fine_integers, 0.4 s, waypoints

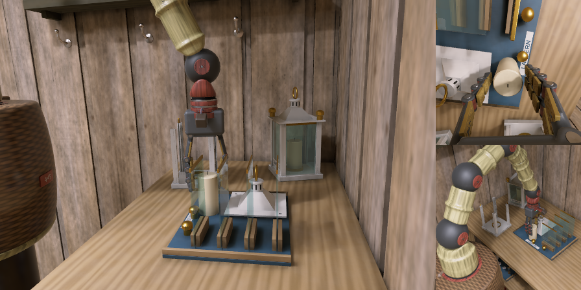R 598 6 91, -1 0 -100, -100 0 1, 64. Base. Camera 636 -793 365, -1 97 -22, 100 0 -4
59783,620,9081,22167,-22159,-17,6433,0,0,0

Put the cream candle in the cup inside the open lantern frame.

59793,626,9137,22129,-22141,-93,4319,76,-13,1
